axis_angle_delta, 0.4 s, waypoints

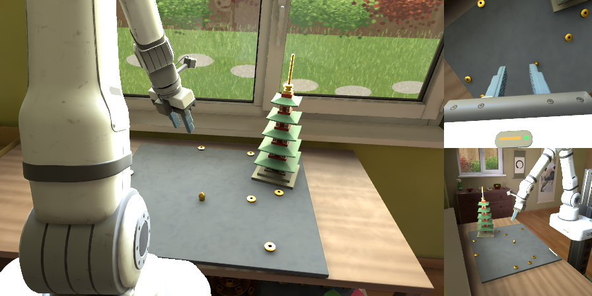R 539 2 245, 33 -17 -93, -48 -87 -1, 37. Base. Camera -159 -167 600, 86 7 -51, 10 -99 2

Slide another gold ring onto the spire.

position: -4.8 10.2 -10.4; rotation: 0.37 0.58 -0.73 6.3
base: 0.0 0.0 0.0
